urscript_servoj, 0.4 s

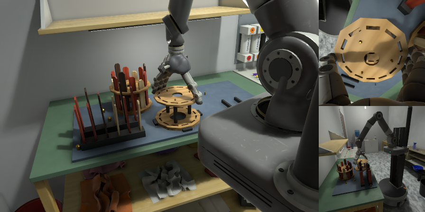R joints 2 32 -10 113 -2 42 -42, 552 -85 127, 0 0 -100, 97 24 0, 152, tips 0 -106 167, 30 103 170, 0 104 170, -30 102 171. Torso joints 782. Base. Camera -137 426 521, 76 -46 -46, -55 -84 -6
servoj([0.0316, 0.5524, -0.1678, 1.9654, -0.0416, 0.7355, -0.7289])
rq_move(0)
set_thumb([0.000, -0.106, 0.167])
set_index([0.030, 0.103, 0.170])
set_middle([0.000, 0.104, 0.170])
set_ring([-0.030, 0.102, 0.171])
set_torso([0.782])
set_base([0.000, 0.000, 0.0000])

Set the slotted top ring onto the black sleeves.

servoj([0.0348, 0.5635, -0.1644, 1.9652, -0.0352, 0.7228, -0.7272])
set_thumb([0.000, -0.106, 0.166])
set_index([0.030, 0.102, 0.170])
set_middle([0.000, 0.103, 0.170])
set_ring([-0.030, 0.101, 0.171])
